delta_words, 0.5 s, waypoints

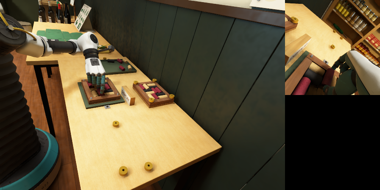R -139 378 603, 9 98 -17, 46 -19 -87, 28, tips 15 17 124, 14 74 125, 7 45 63, -10 42 56, -22 42 51. Base. Camera 430, 8 53 84, 99 -15 0

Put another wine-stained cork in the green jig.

R left 1 down 13 away 1 ccw 1 close 16t501520496i503480496m500500500r500500500l501499501 B500500500
